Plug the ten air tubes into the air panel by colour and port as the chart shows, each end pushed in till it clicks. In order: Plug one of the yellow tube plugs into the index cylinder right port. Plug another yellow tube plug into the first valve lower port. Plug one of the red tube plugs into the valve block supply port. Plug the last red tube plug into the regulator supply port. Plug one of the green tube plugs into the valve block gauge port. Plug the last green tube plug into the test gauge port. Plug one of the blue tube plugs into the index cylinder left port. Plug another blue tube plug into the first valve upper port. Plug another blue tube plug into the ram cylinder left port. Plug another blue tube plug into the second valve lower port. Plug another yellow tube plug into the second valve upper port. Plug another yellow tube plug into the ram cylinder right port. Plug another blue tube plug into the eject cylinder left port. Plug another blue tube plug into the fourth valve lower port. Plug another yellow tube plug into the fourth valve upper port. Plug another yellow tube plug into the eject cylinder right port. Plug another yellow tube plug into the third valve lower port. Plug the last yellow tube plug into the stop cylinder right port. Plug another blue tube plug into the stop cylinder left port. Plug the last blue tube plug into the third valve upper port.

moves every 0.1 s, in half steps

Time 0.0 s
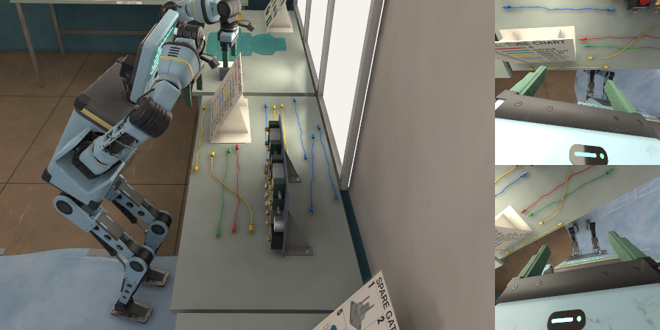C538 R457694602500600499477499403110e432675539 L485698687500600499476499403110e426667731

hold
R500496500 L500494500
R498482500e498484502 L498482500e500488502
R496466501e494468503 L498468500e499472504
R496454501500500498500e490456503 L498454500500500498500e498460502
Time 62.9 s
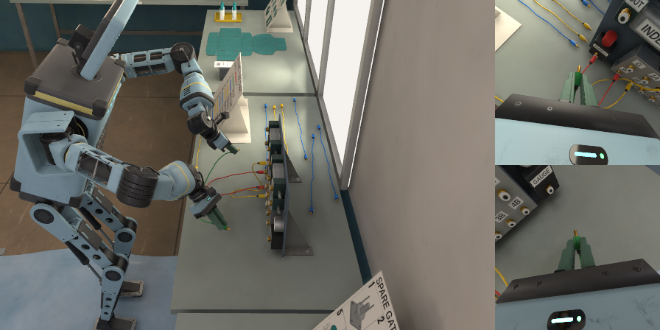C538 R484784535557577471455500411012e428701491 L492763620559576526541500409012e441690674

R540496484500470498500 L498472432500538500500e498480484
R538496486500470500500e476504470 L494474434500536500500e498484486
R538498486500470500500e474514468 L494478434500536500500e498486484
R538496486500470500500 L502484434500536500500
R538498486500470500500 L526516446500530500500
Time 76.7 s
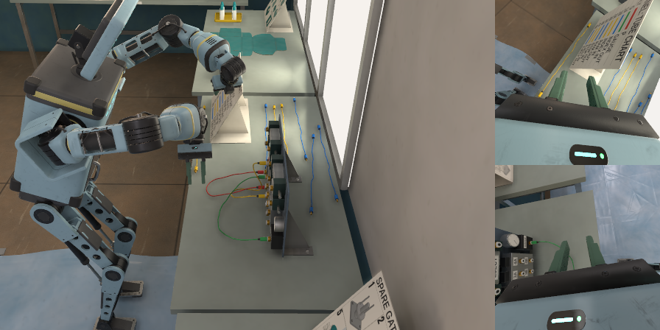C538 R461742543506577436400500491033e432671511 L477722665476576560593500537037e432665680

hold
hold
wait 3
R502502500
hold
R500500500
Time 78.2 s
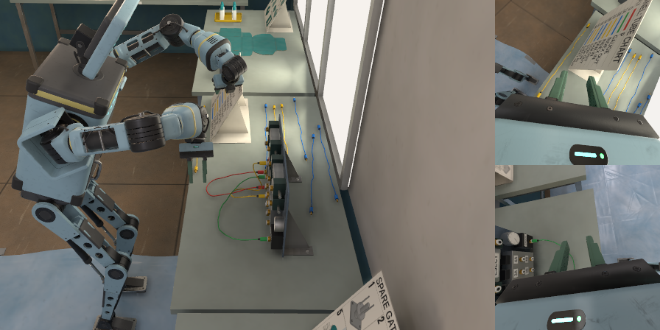C538 R462742545506577436400500491033e433671514 L478722667476576560593500537037e433665683

B509517500
B510520500
B511522500
B512524500
B514527500
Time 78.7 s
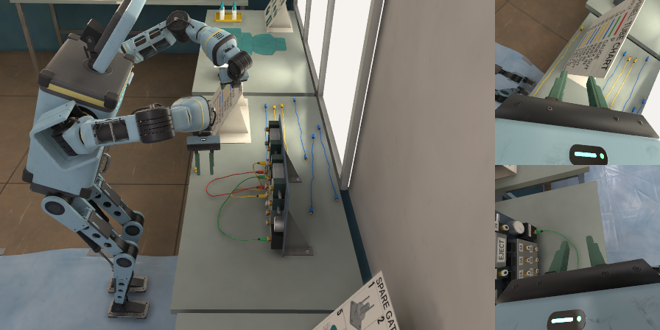C538 R467742555506577436400500491033e439671525 L483722677476576560593500537037e439665694

B515529500
B516531499
B517533499
B518535500
B518536500
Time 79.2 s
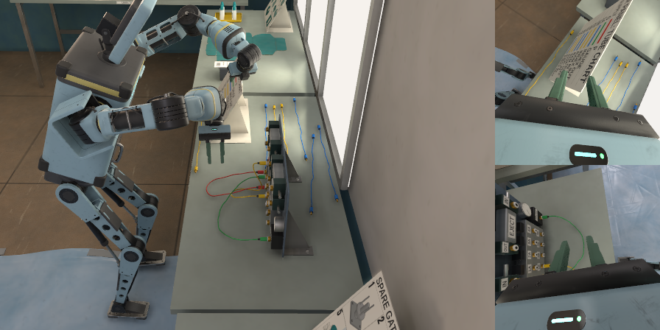C538 R476742571506577436400500491033e447671542 L492722694476576560593500537037e448665711

B518538500
B519539500
B520539500
B520539500
B520539500
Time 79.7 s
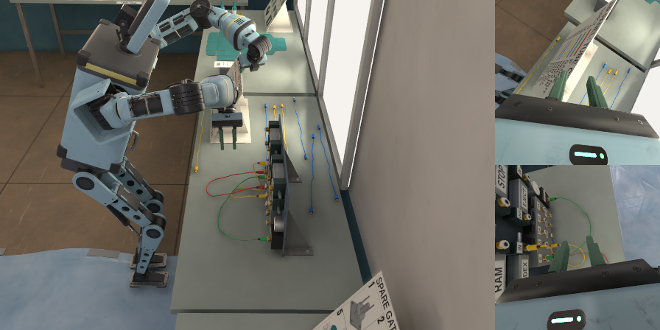C538 R487742595506577436400500491033e458671563 L503722717476576560593500537037e458665732

B520539500
B520539500
B519538499
B519537499
B518536500
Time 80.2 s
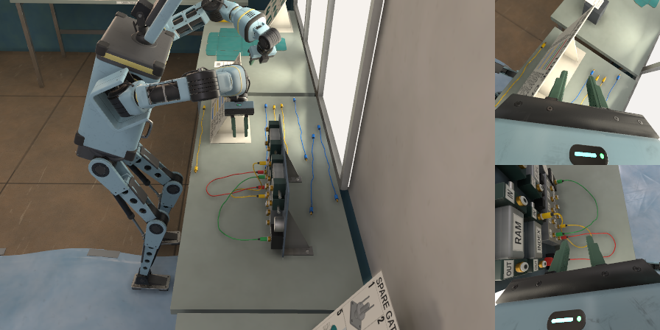C538 R497742616506577436400500491033e468671584 L514722738476576560593500537037e469665753

B518534500
B517533500
B516531500
B514529500
B513527500
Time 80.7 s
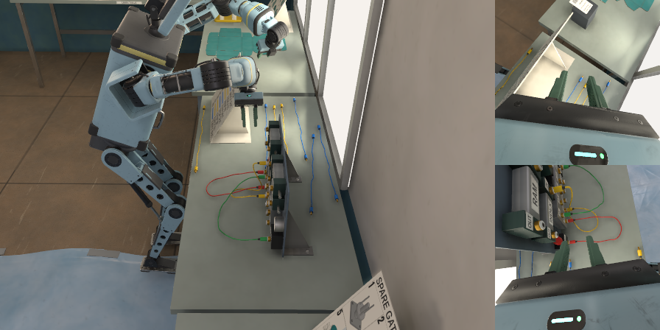C538 R507742633506577436400500491033e477671602 L523722756476576560593501537037e478665771

B512524500
B511521500
B510519500
B509516500
B507513500
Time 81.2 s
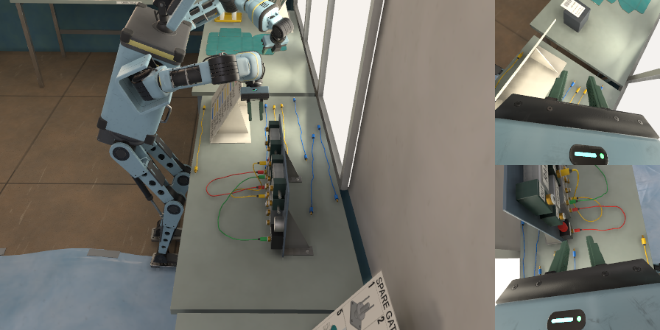C538 R512742645506577436400500491033e483671613 L528722767476576560593501537037e484665782

B505510500
B503507500
hold
hold
hold
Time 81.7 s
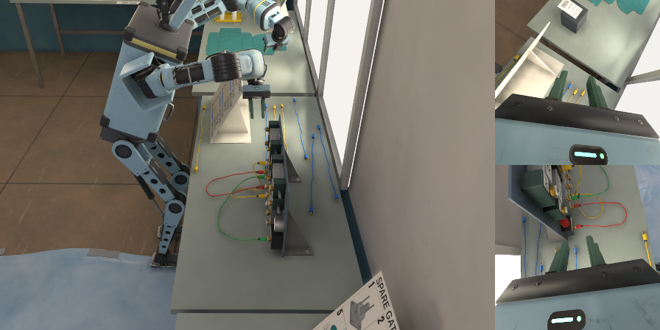C538 R514742648506577436400500491033e484671616 L530722770476576560593500537037e485665785

hold
hold
hold
R516500502 L500522500
R534502504 L500544500
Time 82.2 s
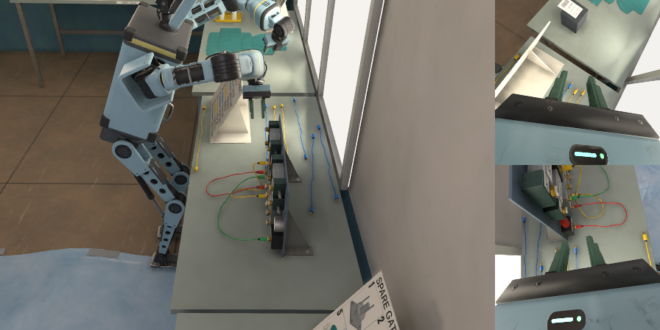C538 R515742648506577436400500491033e485672616 L530723770476576560593500537037e485665785

R544518506500498500500 L500570500
R544536506 L500584502
R528556504 L500594500e518542498
R512572502e510520510 L500598500e516544494
R504580500e516542514 L498600500e516550494
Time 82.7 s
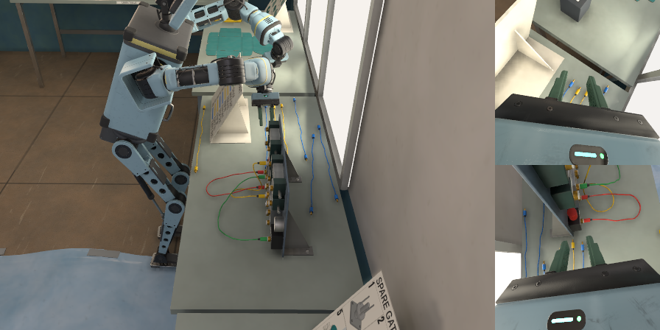C538 R523752649506577436400500490033e489678622 L530743770475576560593501537037e490676785

R504580500e516554510 L498600500e516554494
R506578502e514550512 L502598500e514554488
R504582500e514552516 L498604500
R504574500e510544516 L500592500498502498500
R502572500 L500588500e508564494
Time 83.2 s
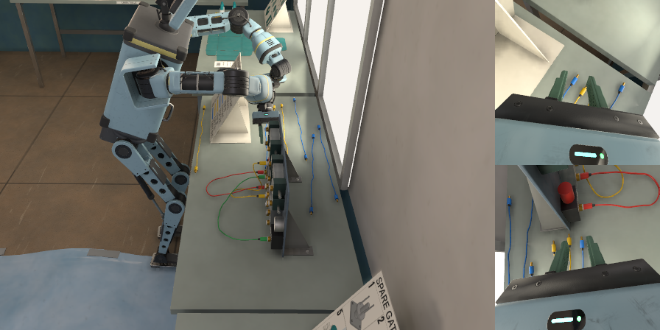C538 R524775649506577436400500490033e493692625 L529773770476576560593501537037e494692782

R502558502 L500572500e504564502
R502546500e504540504 L498558500
R502530500e500536496 L500536500
R500520498e500528496 L500524500
Re500512496
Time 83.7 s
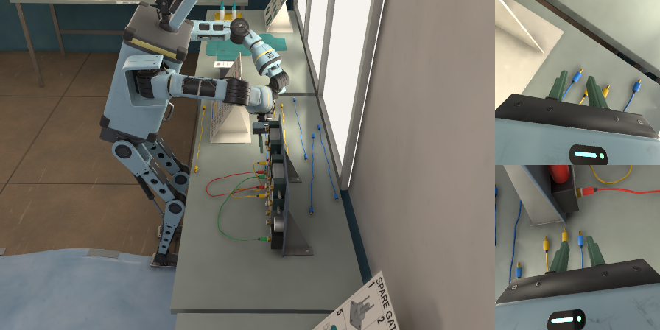C538 R525786649506577436401500490033e493701626 L529786770476577560593500537037e494703781

R500504500 L498504500
L500500500
hold
hold
R500518492500498500496 L496518508e498518508
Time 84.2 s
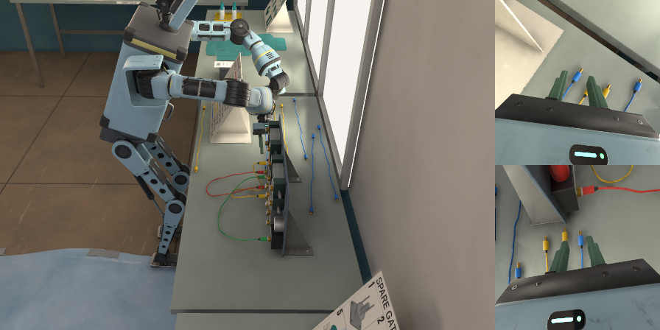C538 R525787649507577436401500490033e493702626 L530787770476577559593500537037e494704781

R500538486 L494536516e496536514
R500548484498498500500e496540494 L496546518502500500500e496538510
R500548488e494548490 L498542514
R500540490500498500500e494540494 L496536510
R500528494500498500500e496522500 L498526508e496524504
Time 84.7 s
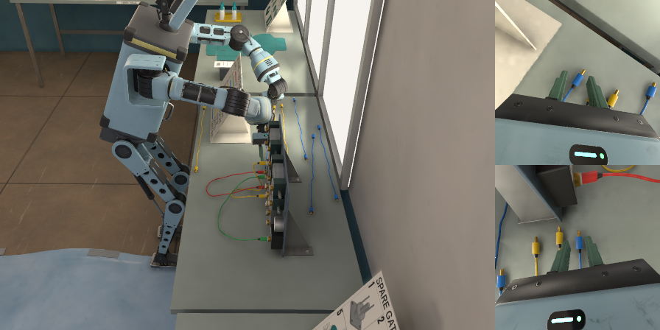C538 R525798646508576436401500488029e492711625 L528797774476576560593500537037e493712783

R498520496 L498520504e496526506
R498512500 L500512502e496518506
R502504500
hold
R500502500
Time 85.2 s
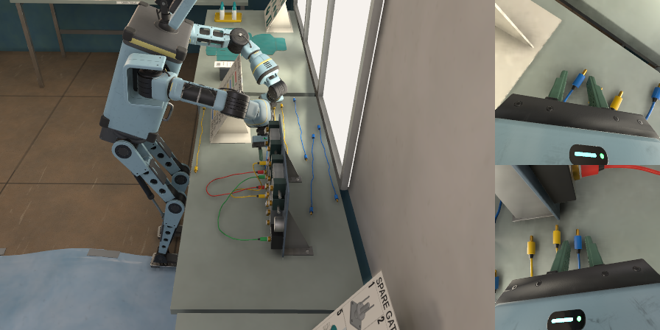C538 R525801646508576436401500488029e492713625 L528800774476576560593500537037e493716783

R500502500500500500471 L502504500500500500463
hold
L502504500
hold
hold
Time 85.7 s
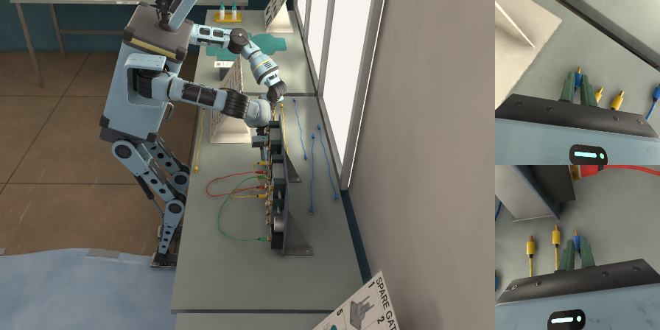C538 R525801646508576436401500488012e492713625 L528800774476576560593500537012e493716783

hold
R502484502 L502480498
R504464506 L502456494
R510442510500498500500 L502430490500508498500
R516432510500492500500 L498420488500518500500
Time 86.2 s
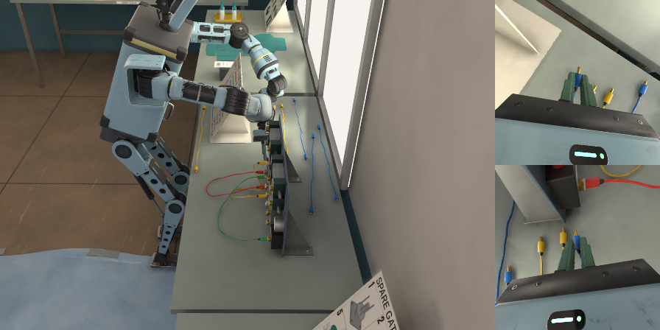C538 R526794647508576436401500487012e493709624 L528792773478576561594500535012e493710786

R534430510500484500500e502452498 L500422490500528500500e500434520
R550434508500478500500e504452506 L502432492500534502500
R560436507500474500500 L504436494500538502500
R562436507500474500500 L504436494500538500500
R560436505500472500500 L502434494500536500500
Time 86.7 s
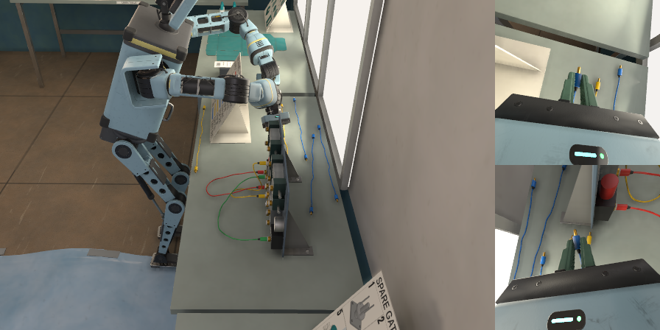C538 R541774649522576440406500465012e493697624 L529770771501577564600499500012e492694792

R556434506500472500500 L502436492500536500500
R548432508500472500500e494456494 L504436492500536500500e484446518
R540432510500470500500e492454492 L504436490500538500500
R530434510500470500500e488458484 L502436490500538502500
R518434508500470500500e486462478 L502436490502536502500
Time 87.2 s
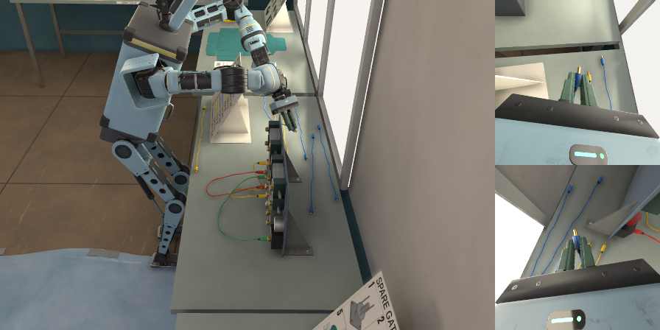C538 R552756652538577448420500440012e491686622 L530753768523577560594500465012e488680798

R508430508500472498500e482458474 L504434490500536500500
R498434510500472500500e478460468 L502438490500536500500
R488432510500470500500e476460466 L502436490500536500500
R478432510500470500500e472458462 L502436490500538500500
R472432510500472500500 L502436490500538500500
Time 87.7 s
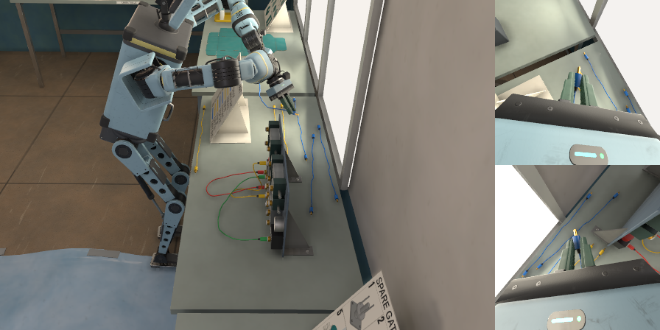C538 R549737655552576461439500420012e484675613 L530735766543576549575499434012e480668805

R468432510500472500500 L502434488500536500500
R464438510500472502500 L500440488500536500500
R466430510500472500500e460462464 L502434488500538500500
R466432510500472500500 L500434488500538500500
R464434510500470500500 L498436488500536500500e464482532
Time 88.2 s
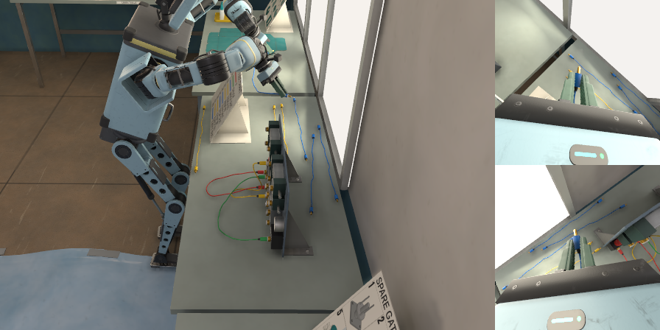C538 R539719657560576476463500407012e475666603 L530717762557576531548499412012e471662814

R464430510500470500500 L500434488500536500500e462480530
R464434510500472502500 L500436486500538500500e468492530
R464434510500472502500 L500438486500538500500e478510534
R466432512500472500500 L500436488500536500500e482514530
R468442510500474500500e474500474 L500446490500532500500e482508524
